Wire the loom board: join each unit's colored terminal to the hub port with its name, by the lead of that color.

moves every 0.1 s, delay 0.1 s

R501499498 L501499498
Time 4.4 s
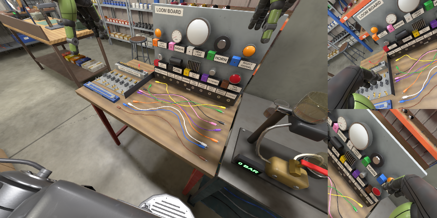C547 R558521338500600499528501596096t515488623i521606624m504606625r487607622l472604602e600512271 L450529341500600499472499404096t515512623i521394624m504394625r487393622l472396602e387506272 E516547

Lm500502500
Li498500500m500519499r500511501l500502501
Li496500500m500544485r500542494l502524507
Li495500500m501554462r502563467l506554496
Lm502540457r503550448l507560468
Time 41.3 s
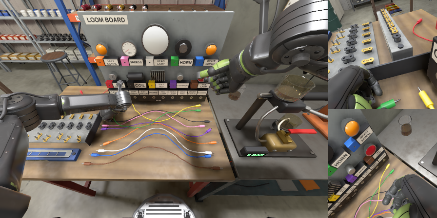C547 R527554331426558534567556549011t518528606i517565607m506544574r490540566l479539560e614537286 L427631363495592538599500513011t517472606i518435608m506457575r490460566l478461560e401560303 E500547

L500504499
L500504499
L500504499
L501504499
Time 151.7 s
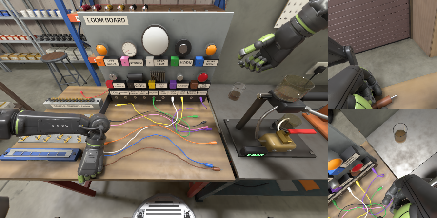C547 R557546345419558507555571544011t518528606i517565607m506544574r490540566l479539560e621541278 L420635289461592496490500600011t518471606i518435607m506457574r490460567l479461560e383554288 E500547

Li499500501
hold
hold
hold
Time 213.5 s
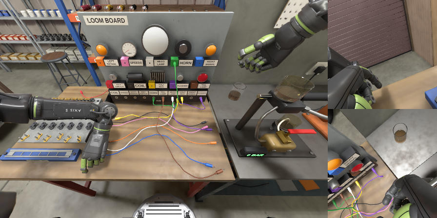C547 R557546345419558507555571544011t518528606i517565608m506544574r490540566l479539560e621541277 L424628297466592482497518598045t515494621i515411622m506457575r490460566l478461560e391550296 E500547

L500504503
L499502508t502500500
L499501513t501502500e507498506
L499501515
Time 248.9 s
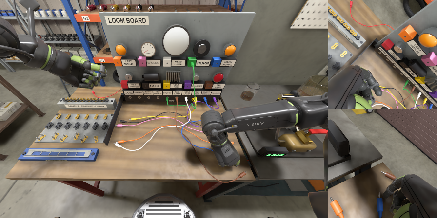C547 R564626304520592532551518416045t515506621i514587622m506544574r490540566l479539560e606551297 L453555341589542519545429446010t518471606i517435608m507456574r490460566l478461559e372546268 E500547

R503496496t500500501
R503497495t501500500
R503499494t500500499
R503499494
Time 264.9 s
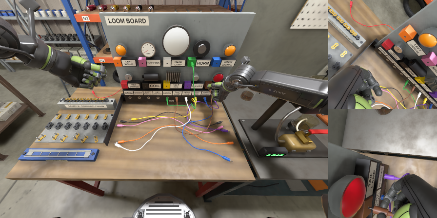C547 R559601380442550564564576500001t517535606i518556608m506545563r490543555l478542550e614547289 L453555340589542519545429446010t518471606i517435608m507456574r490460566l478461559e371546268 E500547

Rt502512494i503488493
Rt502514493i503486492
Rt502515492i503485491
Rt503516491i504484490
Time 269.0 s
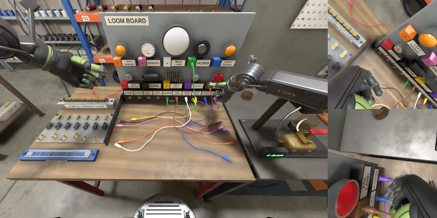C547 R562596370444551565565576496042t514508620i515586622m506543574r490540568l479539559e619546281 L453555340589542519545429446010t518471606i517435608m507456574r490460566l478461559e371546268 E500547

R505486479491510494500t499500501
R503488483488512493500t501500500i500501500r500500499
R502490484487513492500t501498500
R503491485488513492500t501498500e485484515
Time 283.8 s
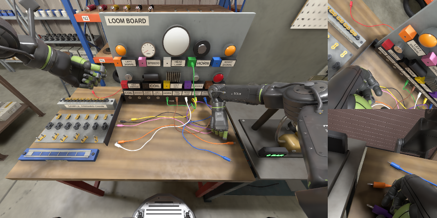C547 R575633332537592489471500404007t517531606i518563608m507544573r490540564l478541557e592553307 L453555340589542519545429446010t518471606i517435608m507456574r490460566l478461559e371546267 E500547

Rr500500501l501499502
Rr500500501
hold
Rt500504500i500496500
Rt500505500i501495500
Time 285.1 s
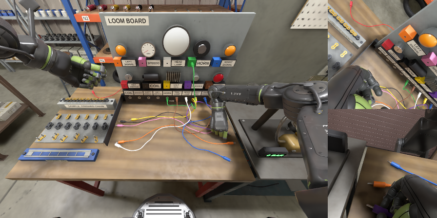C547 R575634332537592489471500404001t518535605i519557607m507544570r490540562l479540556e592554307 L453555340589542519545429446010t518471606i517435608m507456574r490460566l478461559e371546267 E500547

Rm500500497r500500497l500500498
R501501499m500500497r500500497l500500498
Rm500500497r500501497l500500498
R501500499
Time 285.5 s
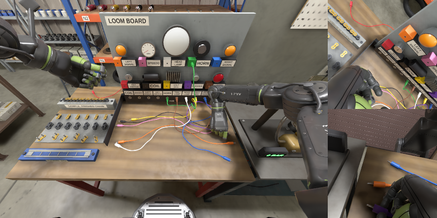C547 R575634332537592489471500404000t518535606i519557607m507544566r490540559l479540553e592554307 L453555340589542519545429446010t518471606i517435608m507456574r490460566l478461559e372546267 E500547

Rm500500497r500501498l500501498
hold
hold
R500492499t501507497i501493497m500501499r499501499l500501499
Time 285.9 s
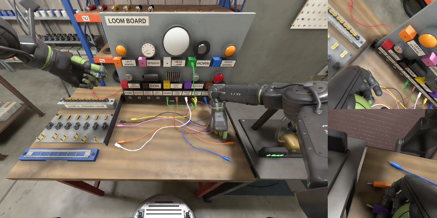C547 R575634332537592489471500404000t518535606i519557607m507544564r491541557l478541552e592554307 L453555340589542519545429446010t518471606i517435608m507456574r490460566l478461559e372546267 E500547

R499483500t502512494i502489494m500501500r499502500l500501500
R495474502t502515492i503486492
R491469504501498500500r500501500
R488470504503492499500t502516492m500500499l500500499
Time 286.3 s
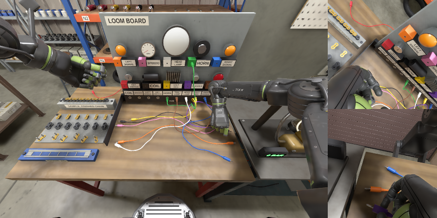C547 R573624333537592490473500404001t518535606i518556608m507545564r490543557l478542552e592548306 L453555340589542519545429446010t518471606i517435608m507456574r490460566l478461559e371546267 E500547

R486475504504486499500t501512494i502489494r500500499
R484479503505483499500t501507497i501493497
R481480503505482500500
R478481503505481500500
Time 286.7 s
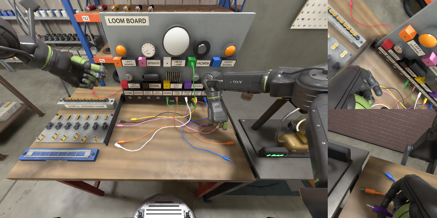C547 R566615336539592505496507400001t518535606i518557608m507545563r490543556l478542551e589541307 L453555340589542519545429446010t518471606i517435608m507456574r490460566l478461559e372546267 E500547

R478483503505482500500t501507496
R476485503505482500500
R474486503506482500500t501508496i501492496
R473488503506482499500i502491495
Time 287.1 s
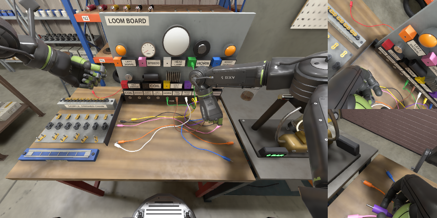C547 R556608338535591523523515404001t518535606i518556608m507545563r490543556l478542551e583535308 L453555340589542519545429446010t518471606i517435608m507456574r490460566l478461559e372546267 E500547

R473488503505482499500t501509496e480487504
R474490503505482500500e481488503
R474492504505482500500
R475494504505482500500
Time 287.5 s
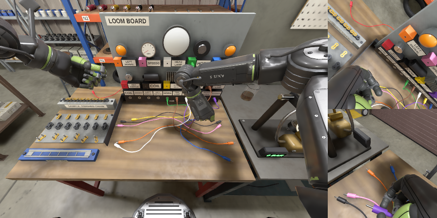C547 R544604341528588538548522415000t518535606i519556608m507545563r490543556l478542551e575530310 L453555340589542519545429446010t518471606i517435608m507456574r490460566l478461559e372546267 E500547

R476494506506482500500
R477495507506482500500
R478497508506482500500
R481498510506482500500
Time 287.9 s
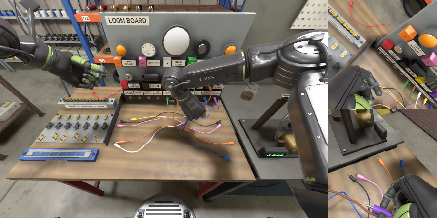C547 R533603345516584552569528433000t517535606i519556608m507545563r490543556l478542551e569528311 L453555340589542519545429446010t518471606i517435608m507456574r490460566l478461559e372546268 E500547

R484499512505482500500
R487500514505482500500
R489501515506482500500
R493501517506482500500
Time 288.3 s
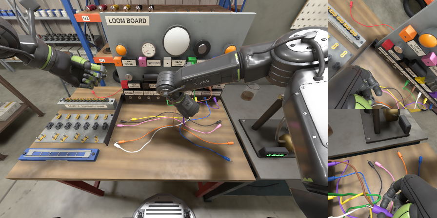C547 R526603351501580560584532457000t517535606i519556608m507545563r490543556l478542551e566527311 L453555340589542519545429446010t518471606i517435608m507456574r490460566l478461559e372546268 E500547

R496501519506482499500
R500502521506482499500
R502503522505482500500
R505503522505483500500
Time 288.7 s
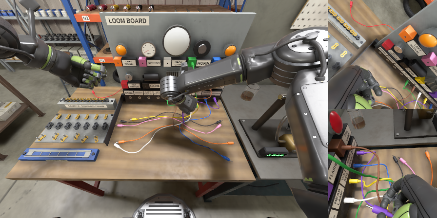C547 R524604361484575564593534483000t517535606i519556608m507545563r490543556l478542551e569528311 L453555340589542519545429446010t518471606i517435608m507456574r490460566l478461559e372546268 E500547

R508502522505485500500
R511501524503490500500t501511494i501489493
R514501525i502488493e505503500
R513501521
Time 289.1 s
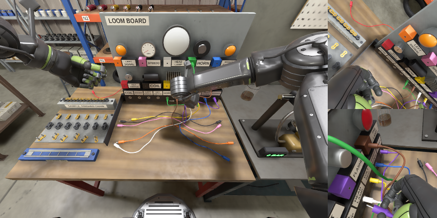C547 R528606372475572564594534499000t517535606i518556608m507545563r490543556l478542551e574529310 L453555340589542519545429446010t518471606i517435608m507456574r490460566l478461559e372546268 E500547

R510500515501500500500
R506499507
R503498501
hold
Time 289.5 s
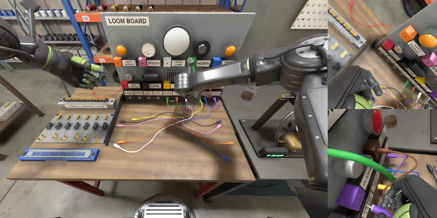C547 R530606376475572565594534499000t517535606i518556608m507545563r490543556l478542551e575530310 L453555340589542519545429446010t518471606i517435608m507456574r490460566l478461559e372546267 E500547

hold
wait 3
R501498500
R502496501
R503495501
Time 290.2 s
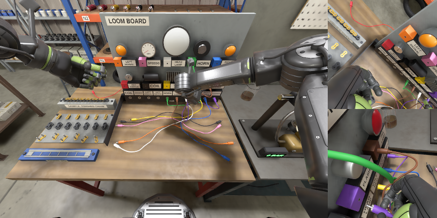C547 R530606376475572565594534499000t517535606i519556608m507545563r490543556l478542551e575530310 L453555340589542519545429446010t518471606i517435608m507456574r490460566l478461559e372546267 E500547

R503495501
R502496502
R502496502
R502497501
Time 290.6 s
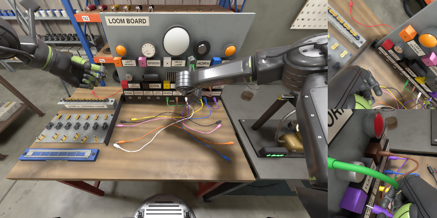C547 R531604377475572565594534499000t517535606i519556608m507545563r490543556l478542551e575529310 L453555340589542519545429446010t518471606i517435608m507456574r490460566l478461559e372546267 E500547

R502497501
R502498502
R502498503
R501499502
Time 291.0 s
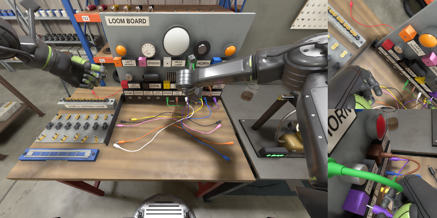C547 R531603378475572565594534499000t517535606i519556608m507545563r490543556l478542551e575529310 L453555340589542519545429446010t518471606i517435608m507456574r490460566l478461559e372546267 E500547

R501499502
R502497501
R502494500
R503493500
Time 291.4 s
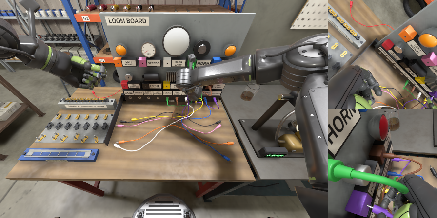C547 R531603379475572565594534499000t517535606i518556608m507545563r490543556l478542551e575529310 L453555340589542519545429446010t518471606i517435608m507456574r490460566l478461559e372546267 E500547

R503493501t502512493
Rt502514492i503486491
R501496502t503515491i504485490
Rt503516491i504484489
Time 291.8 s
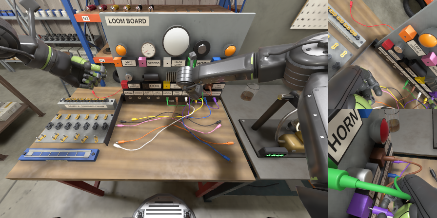C547 R532601380475572565594534499000t516535606i518557609m507545563r490543556l478542551e575529309 L453555340589542519545429446010t518471606i517435608m507456574r490460566l478461559e372546267 E500547

hold
hold
hold
hold
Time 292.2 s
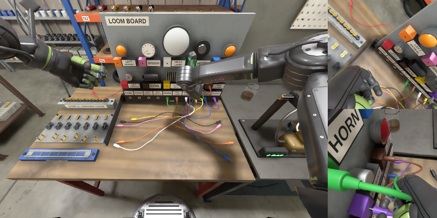C547 R532601380475572565594534499000t516535606i518557609m507545563r490543556l478542551e575529309 L453555340589542519545429446010t518471606i517435608m507456574r490460566l478461559e372546267 E500547

hold
hold
Rt503517490i504483489
R501497503t503519489i504482487
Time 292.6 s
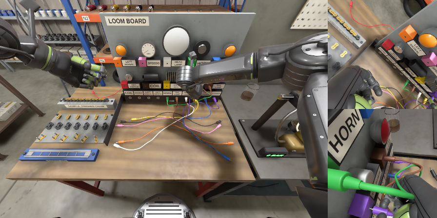C547 R532601380475572565594534499000t516535606i518557609m507545563r490543556l478542551e575529309 L453555340589542519545429446010t518471606i517435608m507456574r490460566l478461559e372546267 E500547

R501497507i504481487
R501498509
R501498510
R501498509
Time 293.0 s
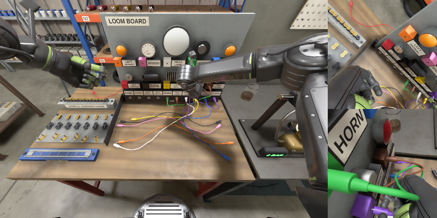C547 R532601382475572564594534499000t514536606i518557609m507545563r490543556l478542551e575530311 L453555341589542519545429446010t518471606i517435608m507456574r490460566l478461559e372546268 E500547

R501498508
R501498509
R501498509
R501498509
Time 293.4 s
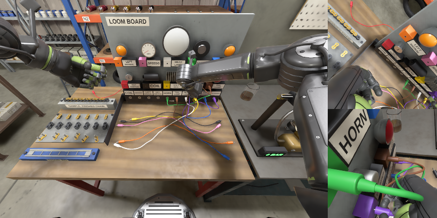C547 R532601384475572565594534499000t513536606i518557609m507545563r490543556l478542551e574530311 L453555341589542519545429446010t518471606i517435608m507456574r490460566l478461559e372546269 E500547

R502498509
hold
hold
hold
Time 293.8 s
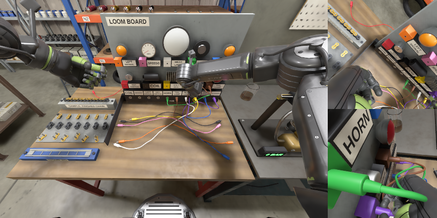C547 R532601384475572564594534498000t513536605i518557609m507545563r490543556l478542551e574530312 L453555341589542519545429446010t518471606i517435608m507456574r490460566l478461559e372546269 E500547

R502499505t506517490i504481487
R501499501t506511495i503489492m500500504r500499502l500499501
R501499500t504500500i500501497m500500507r500499503l501498505
Rt503494501i497507498m499501508r500499506l501497507
Rt503492502i494508499m499500506r500499506l501498507
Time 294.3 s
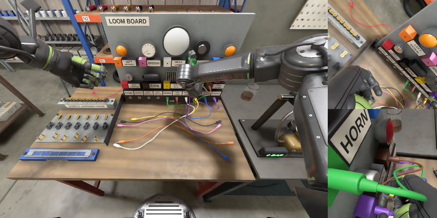C547 R532601383475572565594534499001t516535606i521558608m507544568r490542558l478540554e574530310 L453555341589542519545429446010t518471606i517435608m507456574r490460566l478461559e372546268 E500547

Rt502492501i497507500m500499505
Rt500497500i499502500r500500505
Rt500500499r500500505
Rm500500502r500500506
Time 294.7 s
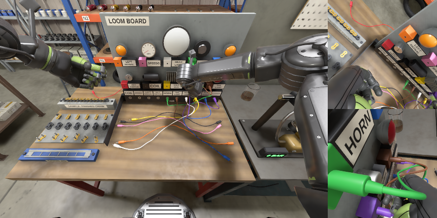C547 R532601383475572565594534499012t518528607i517566607m506544574r490541565l479539559e574530310 L453555340589542519545429446010t518471606i517435608m507456574r490460566l478461559e372546268 E500547

hold
hold
hold
R502498492r499500501 L502498498500501498500t500501500
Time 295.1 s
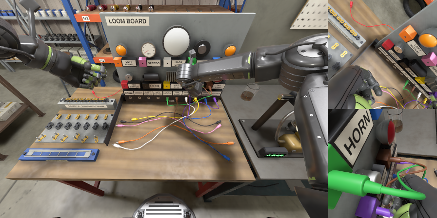C547 R532601383475572565594534499011t518528606i517565608m506543575r490540568l479539559e575530310 L453555340589542519545429446010t518471606i517435608m507456574r490460566l478461559e372546268 E500547

R503494483 L502497497501501495500
R504488474 L502497496501502491500
R504483468500501500500m500500499r500500499 L502497495501503488500
R504483469499505500500r501500498 L502497495501504485500
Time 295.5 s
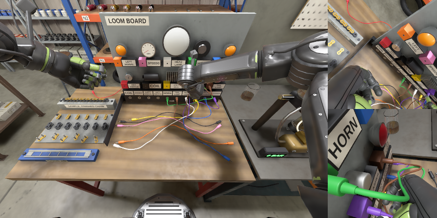C547 R533597373475572565594534498011t518529606i517565608m506543575r489540569l479539559e579525307 L454554339594531516535425444011t518472606i517435608m507456574r490460566l478461559e370548263 E500547

R504485474497510501500 L502498496501505483500
R504488480496514501500r500500498 L502499497501505482500
R503491484495517501500 L502499497502505483500
R503493486495519502500 L502499496502504486500
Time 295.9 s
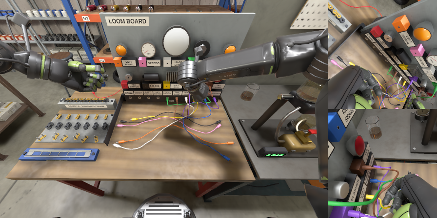C547 R535592365485574565592534482011t518529606i517565608m506543574r490540567l479539559e578522306 L454553338599509511513420442011t518472606i517435608m507456574r490460566l478461559e368552257 E500547

R504493486495519502500e488496502 L502499496501503489500
R505493485495519501500 L503499496500502492500
R505494485495519501500 L502499496500501494500
R505496485495518502500 L502499497
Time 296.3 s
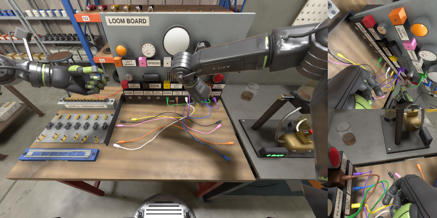C547 R537589359502579562583534455011t518529606i517565608m506543574r490540567l479539559e574520306 L455553337600493507499420441011t518472606i517435608m507456574r490460566l478461559e367553254 E500547

R506496485496518502500
R507496485496519501500
R507497484495519501500
R507499484495518501500 L501499499
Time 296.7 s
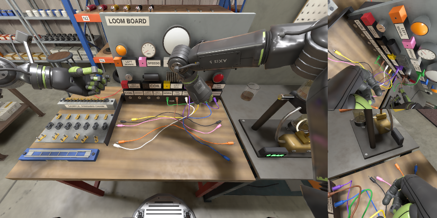C547 R539588352516583554566532431011t518529606i517565608m506543574r490540567l479539559e573521307 L455553336599492507497420440011t518472606i517435608m507456574r490460566l478461559e367553254 E500547

R508500484495518502500
R509501483495518502500
R510501483496519501500
R510502482496519501500
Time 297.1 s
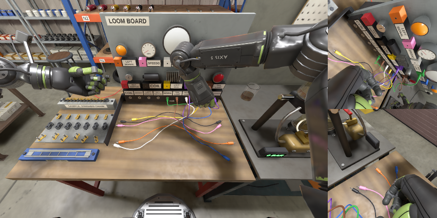C547 R543588345527587542544527414011t518529606i517565608m506543574r490540567l479539559e576522307 L455553337599492507497420440011t518472606i517435608m507456574r490460566l478461559e367553254 E500547

R510504482495518502500
R510505482495518502500e509503498
R511506482495518501500
R511507481496519501500
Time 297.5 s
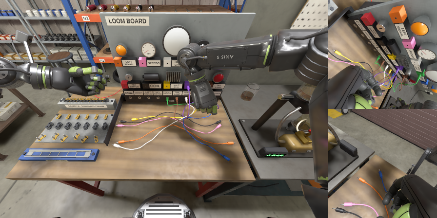C547 R547590337535590527518522404011t518529606i517565608m506543574r490540567l479539559e580524306 L455553336599492507497420441011t518472606i517435608m507456574r490460566l478461559e367553254 E500547

R511508481495519502500
R512509482495518502500
R512510482495518502500
R512511482496518502500
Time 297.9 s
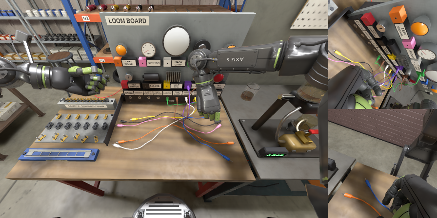C547 R551594329539592510490515402011t518529606i517565608m506543574r490540567l479539559e588527304 L455553337599492507497420440011t518472606i517435608m507456574r490460566l478461559e367553254 E500547

R512512482496518501500
R511513482495519501500
R511513482495519502500
R511514483496518502500
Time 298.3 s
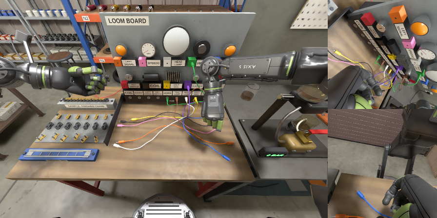C547 R556600321538592493463508408011t518529606i517565608m506543574r490540567l479539559e596532301 L455553337599492507497420440011t518472606i517435608m507456574r490460566l478461559e367553254 E500547

R511515484496518502500
R511517484495517501500e518509489
R511520482496515501500e518512489
R512528480498509501500e521523488
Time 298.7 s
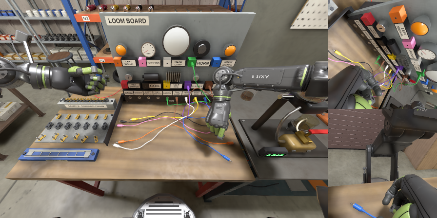C547 R560609312531592476438501422011t518529606i517565608m506543574r490540567l479539559e605536296 L455553337599492507497420440011t518472606i517435608m507456574r490460566l478461559e367553254 E500547

R513536478
R511536482
R507531488
R503524493500500500500e502516500
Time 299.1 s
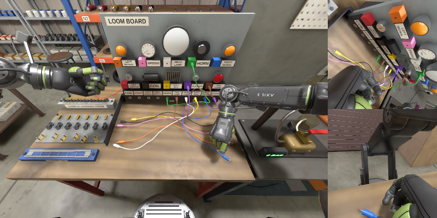C547 R564622306530592475436500423011t518529606i517565608m506543574r490540567l479539559e610546293 L455553337599492507497420441011t518472606i517435608m507456574r490460566l478461559e367554254 E500547

R501517496e503517499
R500509499
hold
hold
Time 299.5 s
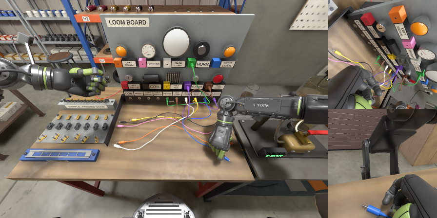C547 R565630304530592474436500423011t518529606i517565608m506543574r490540567l479539559e610551293 L455554337599492507497420441011t518472606i517435608m507456574r490460566l478461559e367554254 E500547

hold
hold
R501499499
R502499498
R502500496
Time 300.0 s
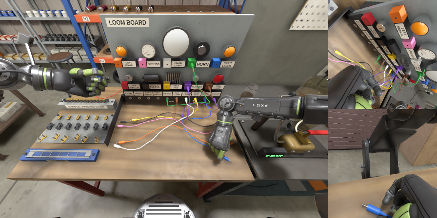C547 R565630304530592475436500423011t518529606i517565608m506543574r490540567l479539559e611551293 L455554337599492507497420441011t518472606i517435608m507456574r490460566l478461559e367554254 E500547

R502501495
R503502495500501500500
R503502495
R503502494
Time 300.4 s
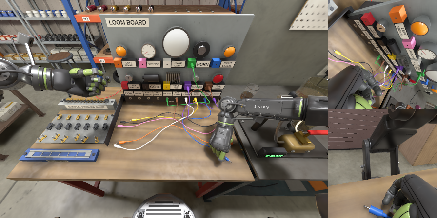C547 R566630303530592474435500424011t518529606i517565608m506543574r490540567l479539559e612552292 L455554337599492507497420440011t518472606i517435608m507456574r490460566l478461559e367554254 E500547

R503502495
R502503497
R501504499
R500505499
